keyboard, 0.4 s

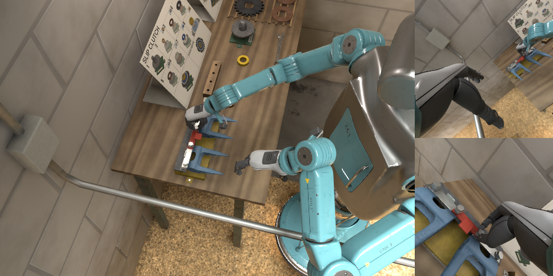R -105 1322 772, -4 100 1, -99 -4 11, 1, tips 10 36 123, 18 58 125, 7 45 63. L 98 993 433, 0 100 0, 97 0 -26, 96, tips 15 12 123, 21 -106 124, 4 -107 125. Base. Camera 2256, -4 88 48, 100 5 0

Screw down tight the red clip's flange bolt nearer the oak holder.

R> s1 z2 thumb -19 -31 15 index -4 29 14
